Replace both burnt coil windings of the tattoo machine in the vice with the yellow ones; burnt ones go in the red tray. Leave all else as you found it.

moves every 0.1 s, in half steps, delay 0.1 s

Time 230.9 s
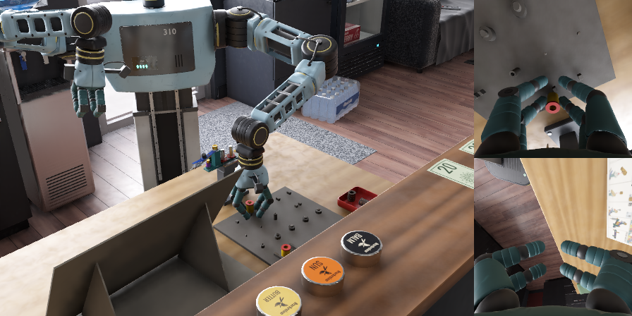C530 R412629531481598492540500408019t519483609i519517609m481517609r481483609e351585562 L505698534500600500402500479015t519515631i519485631m481484632r481516632e552618590

L500478502m500503499
L500464502
L498456504m500504499
L495452506500504500500r500497499
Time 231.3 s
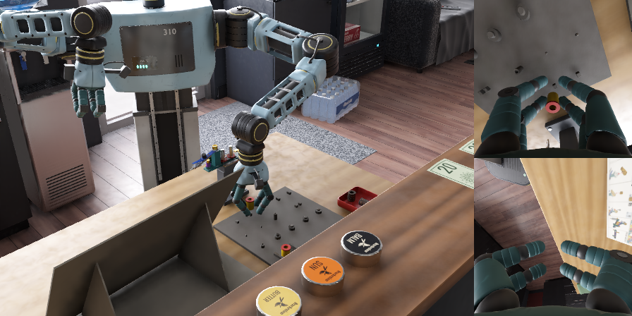C530 R412629531481598492540500408019t519483609i519517609m481517609r481483609e351585562 L505694534500600500402500479015t519515631i519485631m481484632r481516631e552617590

L495450508500508500500
L491450509500518500500r500496499
L489452511500530498500
L485452515500540498500
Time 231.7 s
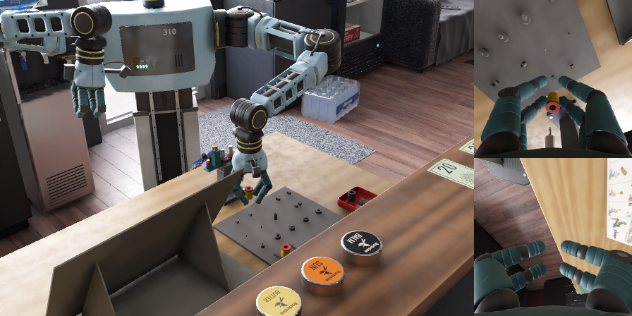C530 R412629531481598492540500408019t519483609i519517609m481517609r481483609e351585562 L504686535500600499401500485015t519515631i519485631m481484632r481516631e554614591

L482452519502544500500
L482450521502546500500m500504498
L482450521502546500500r500496498
L482450522500546500500e502476502
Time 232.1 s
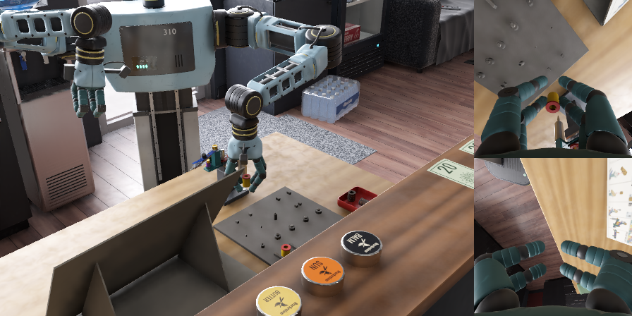C530 R412629531481598492540500408019t519483609i519517609m481517609r481483609e351585562 L501678538500600500401500513015t519515631i519485631m481484631r481516631e554610592

L482450522500546500500m500504498r500495498
L482450522500546500500
L482452524500546500500
L482450524502546500500m500505499
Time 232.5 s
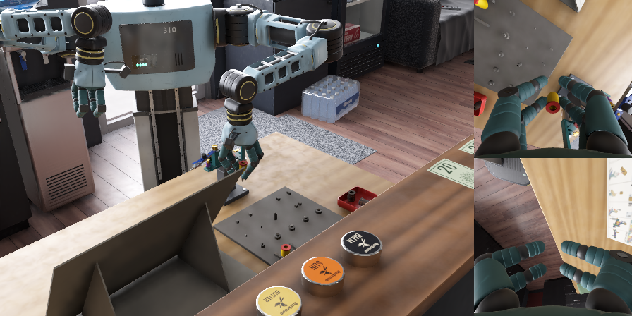C530 R412629531481598492540500408019t519483609i519517609m481517609r481483609e351584562 L498670541500600499407500538015t519515631i519485631m481484631r481516631e555607593

L482452524502546500500
L484450525500546500500
L481450528500546500500
L479452538500546500500r500495499
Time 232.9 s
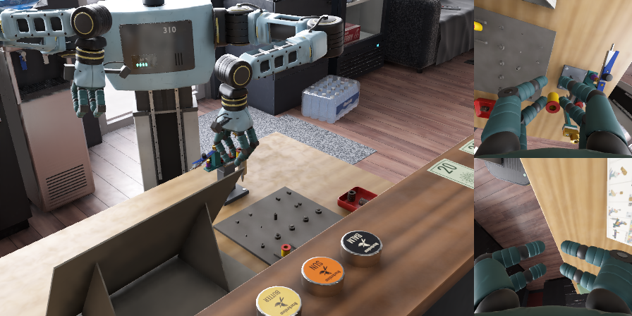C530 R412629531481598492540500408019t519483609i519517609m481517609r481483609e351584562 L496663544500600500418500558015t519515631i519485631m481484631r481516631e555605593

L474454550500542500500
L468466565502530498500
L465476575r500494498
L468490571e502490504
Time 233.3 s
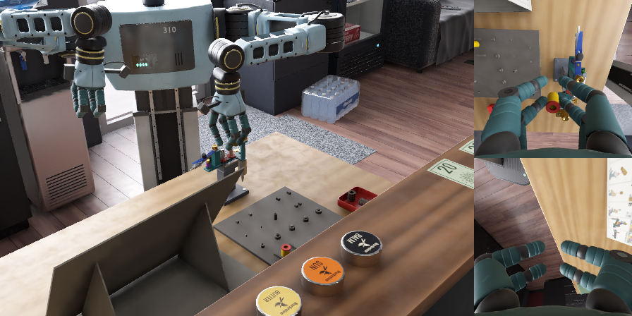C530 R412629531481598492540500408019t519483609i519517609m481517609r481483609e351584562 L491656554500600499433501574015t519515631i519484631m481484631r481516631e556602594

L475502560m500506498e502494504
L482512541
L492518527
L497522516
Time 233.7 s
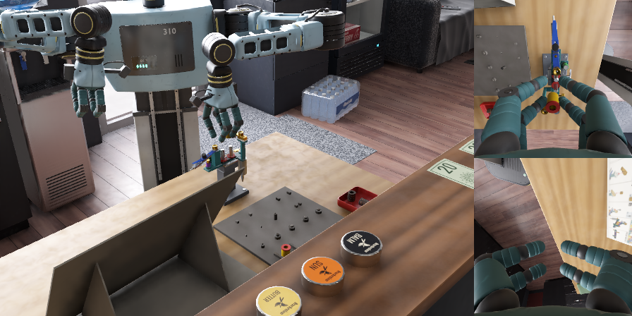C530 R412629531481598492540500408019t519483609i519517609m481517609r481483609e351585562 L488656561501600500434501575015t519515631i519484631m481484631r481516631e556601595

L501524510
L501526506
L502524504
L502516504
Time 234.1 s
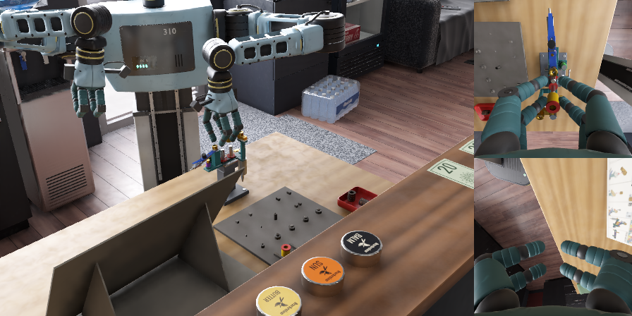C530 R412629531481598492540500408019t519483609i519517609m481517609r481483609e351585562 L488661562501600500433500575015t519515631i519484631m481484631r481516631e557603595

hold
Lm500507498
Lr500494498
L500500502
hold
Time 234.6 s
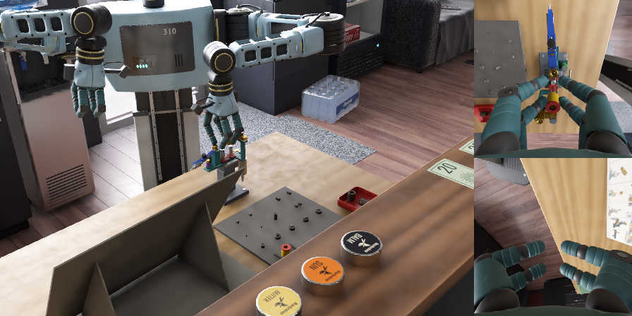C530 R412629531481598492540500408019t519483609i519517609m481517609r481483609e351585562 L488662563501600500433500575015t519515631i519484631m481484631r481516631e557604595

hold
L502504504
L505508508498500502500
L505514508
L503516506
L502518504500500500500
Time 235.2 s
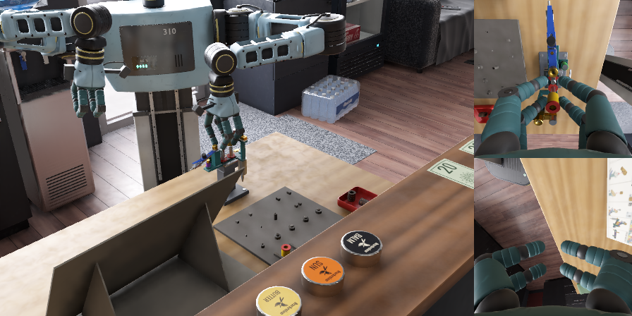C530 R412629531481598492540500408019t519483609i519517609m481517609r481483609e351585562 L489664563500600500433500575015t519515631i519484631m481484631r481516631e558605597

L500518502
L498522502
L498524502
L498524502r500493498
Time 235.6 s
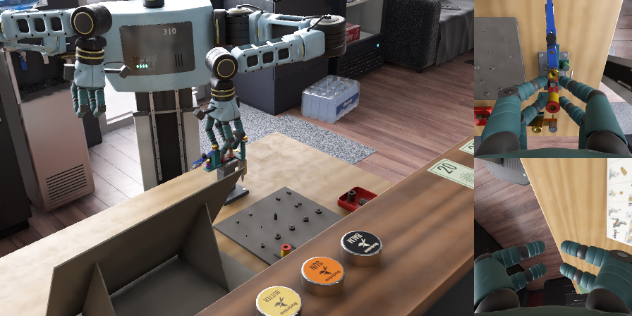C530 R412629531481598492540500408019t519483609i519517609m481517609r481483609e351585562 L489667563500600500433500575015t519515631i519484631m481484631r481516631e558606596

L498520502m500507498
L498518502
L500516502t500506500i500494500m500501498r500500498
Lm500500498r500501498
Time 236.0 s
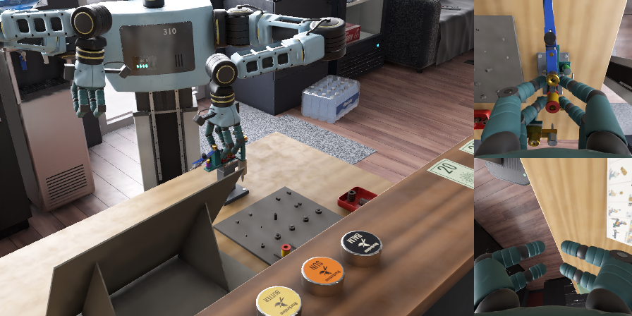C530 R412629531481598492540500408019t519483609i519517609m481517609r481483609e351585562 L489671563500600500433500575015t519516631i519484631m481484631r481515631e557608596

Lm500499498r500502498
Lm500498499r500502499
Lm500497500r500503500
Lm500496501r500503501
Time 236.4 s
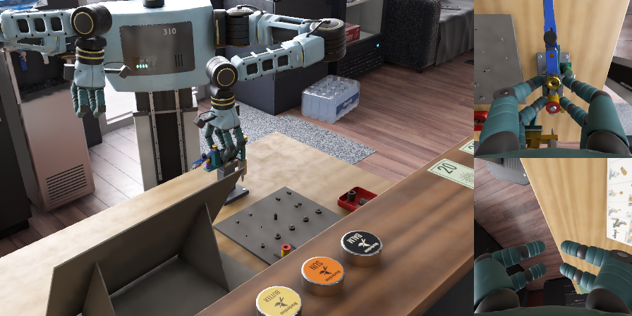C530 R412629531481598492540500408019t519483609i519517609m481517609r481483609e351585562 L489672563500600500433500575027t519521631i519479631m481482630r481518630e557608596

Lr500503501
Lm500497501
Lr500502501
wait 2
L500480502
L500460502
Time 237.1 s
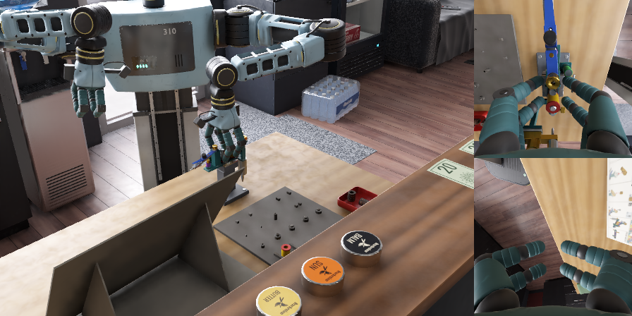C530 R412629531481598492540500408019t519483609i519517609m481517609r481483609e351585562 L489671563500600500433500575027t519521631i519479631m481479631r481522631e558608596

L494442497
L489434493
L487418489e487462487
L493404483e489456491
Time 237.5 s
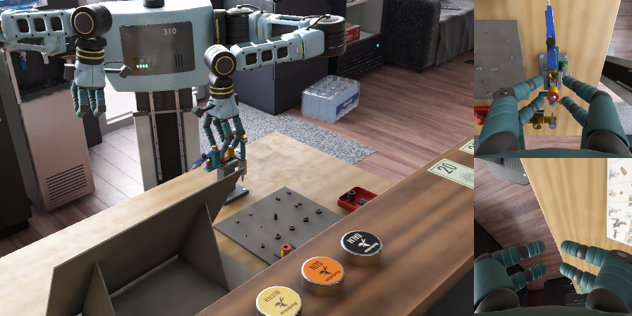C530 R412629531481598492540500408019t519483609i519517609m481517609r481483609e351585562 L488661562500600500433500575027t519521631i519478631m481479631r481522631e557604595

L512410455496500504500
L533432423493500507500
L552476394489500511500
L561516379487500515500
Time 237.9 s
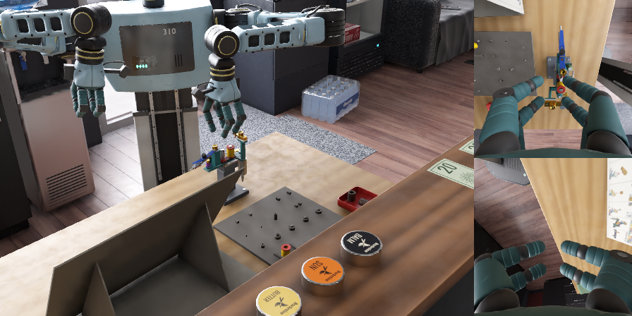C530 R412629531481598492540500408019t519483609i519517609m481517609r481483609e351585562 L490650554497600498433500575027t519521631i519478631m481479631r481522631e556600596

L567548373485500515500
L569562374485500515500
L571570376483500515500e499534494
L569572376482500517500e493532487
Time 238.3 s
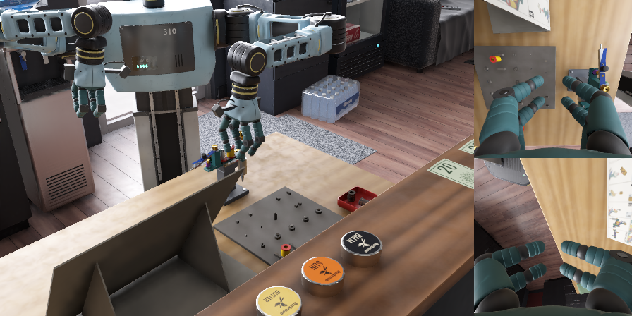C530 R412629531481598492540500408019t519483609i519517609m481517609r481483609e351585562 L501658531487599491434498575027t519521631i519478631m481478631r481522631e557605596

L571572376480498516500
L571574376481498514500
L571574378481498514500
L569574380481500514500
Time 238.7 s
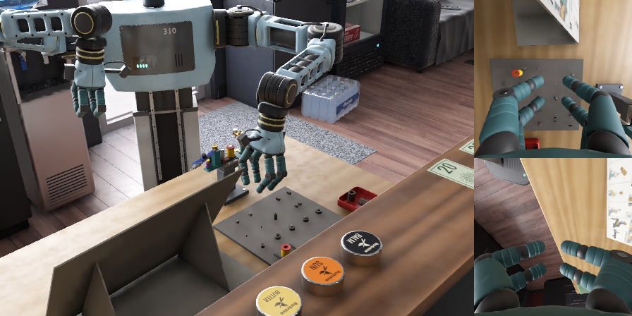C530 R412629531481598492540500408019t519483609i519517609m481517609r481483609e351584562 L512669511478596483433498575027t519521631i519478631m481478631r481522631e554611591

L564580389483500513500
L555584402485500511500
L538580433487498507500
L521568464
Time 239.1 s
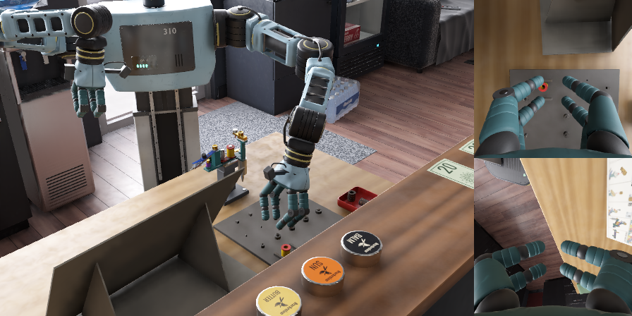C530 R412629531481598492540500408019t519483609i519517609m481517609r481483609e351584562 L521682494471593476434498575027t519521631i519478631m481478631r481522631e545619583

L509546487494498499500
hold
hold
hold
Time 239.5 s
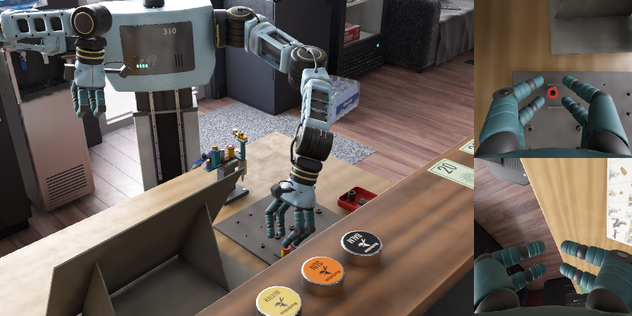C530 R412629531481598492540500408019t519483609i519517609m481517609r481483609e351584562 L523687492471592474433500575027t519521631i519478631m481478631r481522631e543622582

hold
hold
hold
L496510500
L490520497
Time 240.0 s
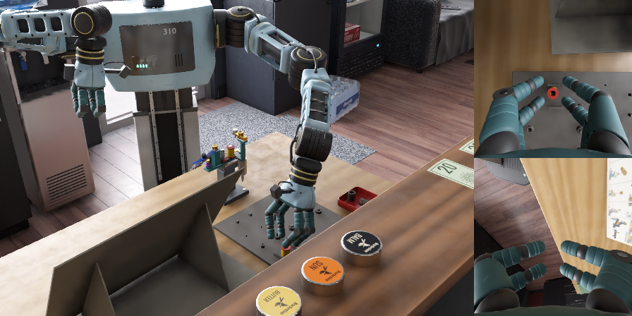C530 R412629531481598492540500408019t519483609i519517609m481517609r481483609e351584562 L522688492471592474433500574027t519521631i519478631m481478631r481522631e543622582

L486530495
L487534493
L490534497
L496532500t500496500i500505500m500504500r500495500
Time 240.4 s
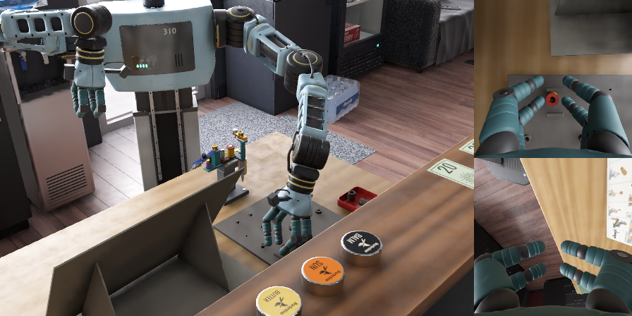C530 R412629531481598492540500408019t519483609i519517609m481517609r481483609e351584562 L521693491471592474433500575027t519521631i519478631m481478631r481522631e539624580

L498522502
Lt500496500i500505500m500504500r500495500
Lt500501500i500501500m500501500r500499500
Lt500498500i500503499m500503499r500497499
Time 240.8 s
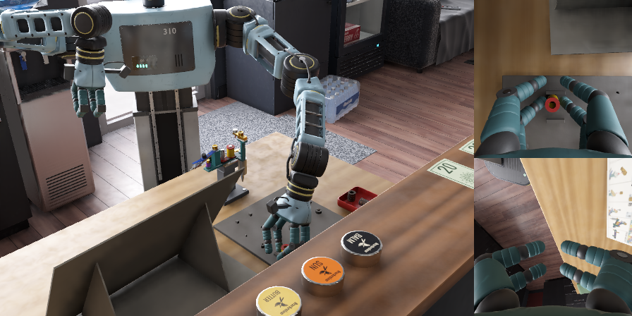C530 R412629531481598492540500408019t519483609i519517609m481517609r481483609e351584562 L520696490471592474433500574019t519518631i519483631m481482631r481517631e538626579

Li500503499r500497499
hold
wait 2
Lr500497499
hold
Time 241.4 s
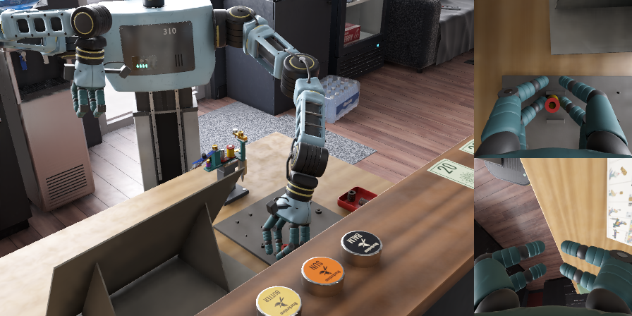C530 R412629531481598492540500408019t519483609i519517609m481517609r481483609e351584562 L520696490471592474433500574014t519516631i519486630m481483630r481516631e538626579

hold
hold
L500486504
L500474504
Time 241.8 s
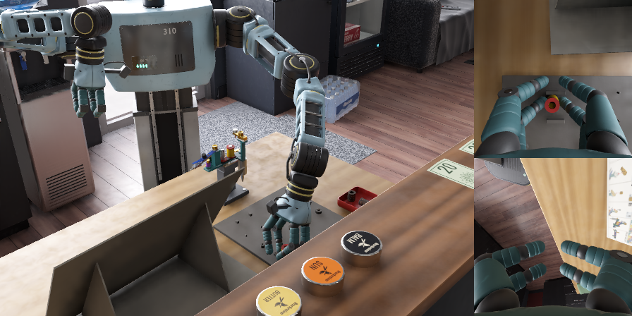C530 R412629531481598492540500408019t519483609i519517609m481517609r481483609e351584562 L520696490471592474433500574014t519516631i519486630m481483630r481516631e538626580

L498462504
L497456506
L493452513
L490450521
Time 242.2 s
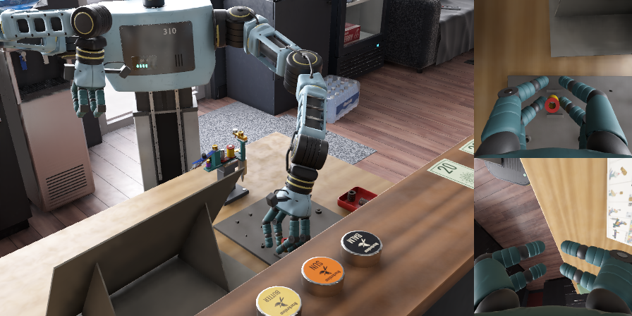C530 R412629531481598492540500408019t519483609i519517609m481517609r481483609e351584562 L520691491471592474433500574014t519516631i519486630m481483630r481516631e540624580

L482450541
L475450556
L467450573
L463450583e555470555
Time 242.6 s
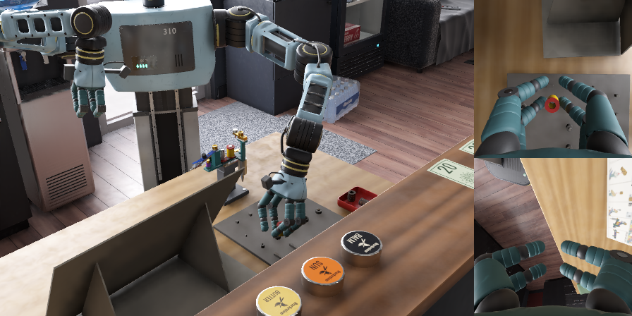C530 R412629531481598492540500408019t519483609i519517609m481517609r481483609e351584562 L517683497472592473433501574014t519516631i519486630m481483630r481516631e547620585

L460450589e550470553
L458450591502498502500e545470554
L458450591
L458450591
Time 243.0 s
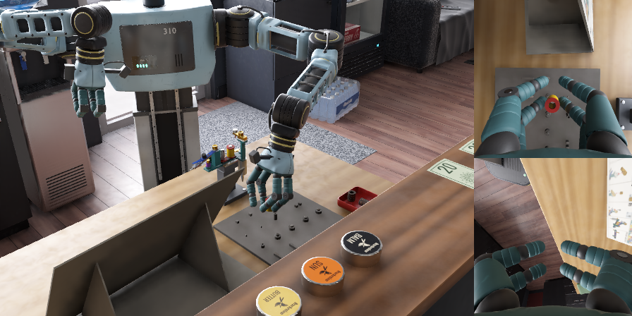C530 R412629531481598492540500408019t519483609i519517609m481517609r481483609e351584562 L510674512472592472432501574014t519516631i519486630m481483630r481516631e558614597

L458450591
L458450591
L456450590502500500500
L458450591
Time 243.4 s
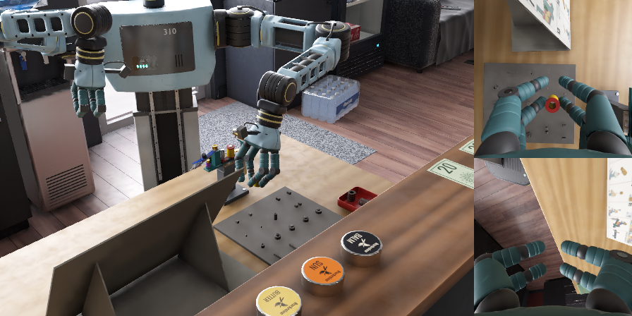C530 R412629531481598492540500408019t519483609i519517609m481517609r481483609e351585562 L504666526472592472432501573014t519516631i519486630m481483630r481516631e562611605

L458450589
L458450589
L454452592502500500500
L449456596
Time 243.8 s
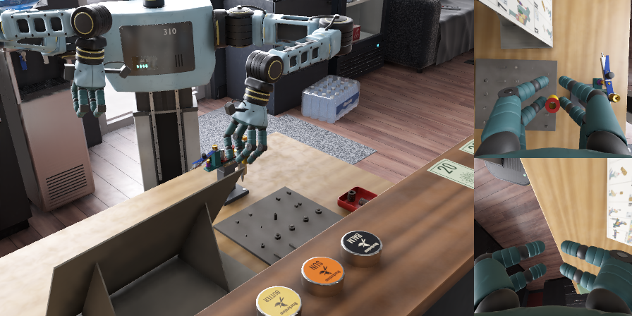C530 R412629531481598492540500408019t519483609i519517609m481517609r481483609e351585562 L497658540472592472432501573014t519516631i519486630m481483630r481516631e565609611

L443466595
L440478589e503488508
L445490573e502488500
L455500558
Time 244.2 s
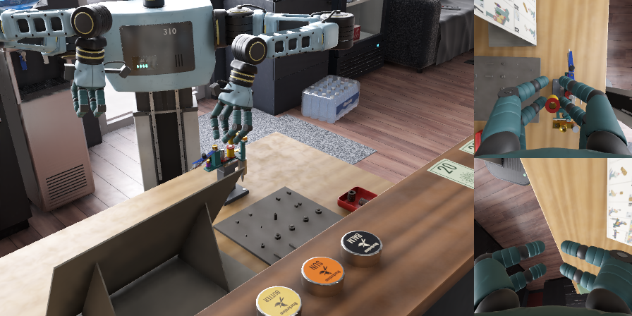C530 R412629531481598492540500408019t519483609i519517609m481517609r481483609e351585562 L488654554472592472431501573014t519516631i519486630m481483630r481516631e566607614

L468510539
L480518524
L491522513
L495524508
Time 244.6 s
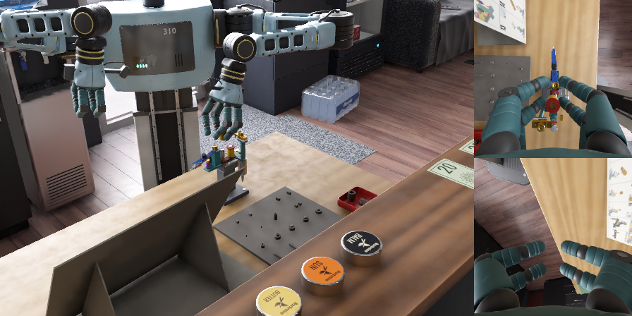C530 R412629531481598492540500408019t519483609i519517609m481517609r481483609e351584562 L484656559472592473432501573014t519516631i519486630m481483630r481516631e566607613

L498526504
L498524502
L500518502
hold
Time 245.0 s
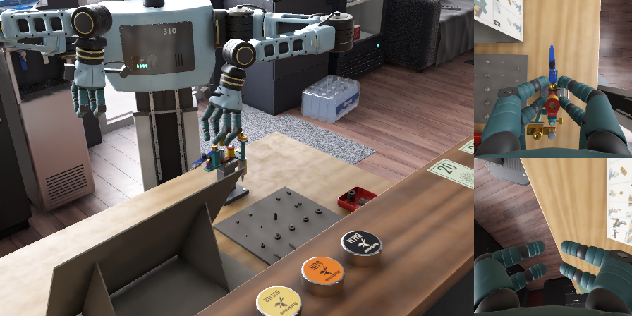C530 R412629531481598492540500408019t519483609i519517609m481517609r481483609e351584562 L484660559472592473432500573014t519516631i519486630m481483630r481516631e566608613

hold
hold
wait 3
L498506502
L496512502
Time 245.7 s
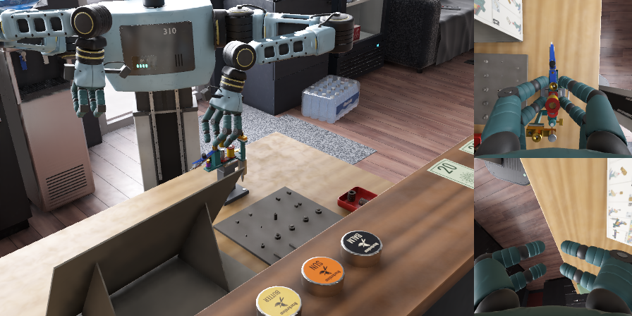C530 R412629531481598492540500408019t519483609i519517609m481517609r481483609e351584562 L484661559472592473432500573014t519516631i519486630m481483630r481516631e566609613

L496518502
L498520502
L500522502
L500526502
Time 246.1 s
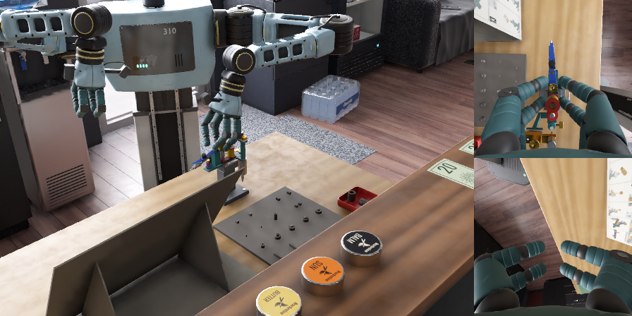C530 R412629531481598492540500408019t519483609i519517609m481517609r481483609e351584562 L484664559472592473432500573014t519516631i519486630m481483630r481516631e566610612

L498526502
L498526502
L498522502
L500520502
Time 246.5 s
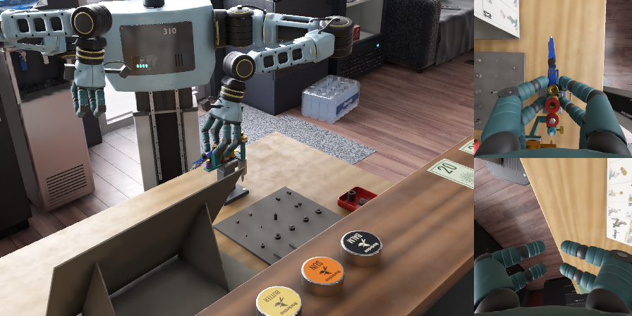C530 R412629531481598492540500408019t519483609i519517609m481517609r481483609e351584562 L484668559472592473432500573014t519516631i519486630m481483630r481516631e565611612

Lt500501500i500499500m500501500r500499500
Lt500504500i500495500m500498500r500503500
Lt500505501i500493501m500496501r500505501
L498500502r500505501
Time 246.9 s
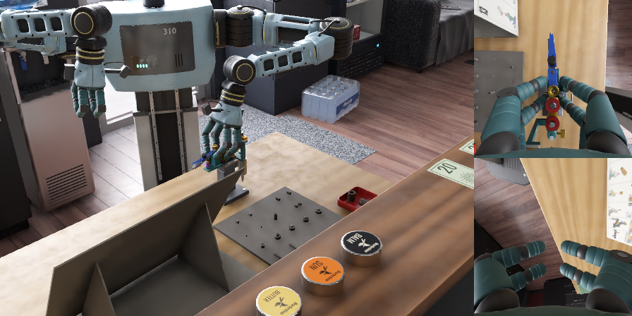C530 R412629531481598492540500408019t519483609i519517609m481517609r481483609e351584562 L484670559472592473432500573020t519519631i519482630m481481631r481518631e565612612

Lt500503500r500504500
Lr500502500
Lm500499500
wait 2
L500480504
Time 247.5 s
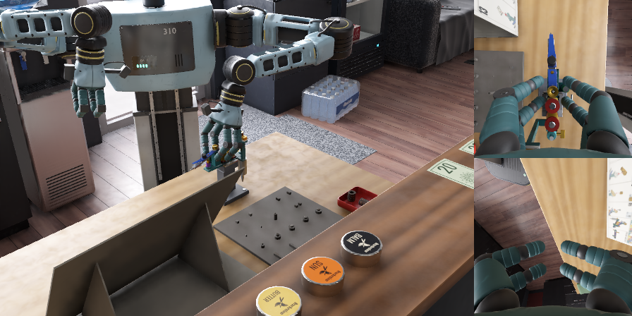C530 R412629531481598492540500408019t519483609i519517609m481517609r481483609e351584562 L484670559472592473432500573027t519522631i519479631m481479631r481521631e565612612

L502458504
L504432504
L503420506502494500500
L499434508508472501500
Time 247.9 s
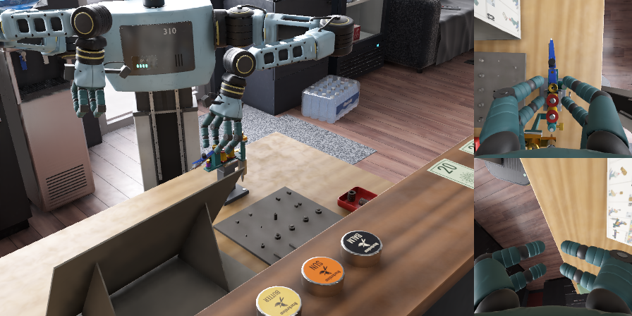C530 R412629531481598492540500408019t519483609i519517609m481517609r481483609e351584562 L484661559472592473431500573027t519522631i519479631m481479631r481521631e566609613

L493460511514444499500e489478467
L487482513522414500500e473480439
L481492512526394498500e465478421
L479496508530382499500e456478412
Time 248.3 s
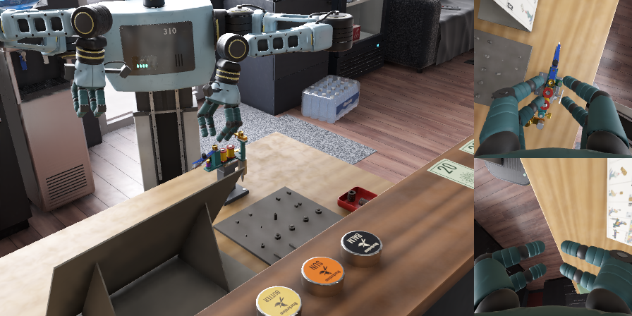C530 R412629531481598492540500408019t519483609i519517609m481517609r481483609e351584562 L483656561482595474409494540027t519522631i519479631m481479631r481521631e563606606

L477496506530376499500e444476409
L478496502530374497500
L478496498530374497500
L480496494528374496500
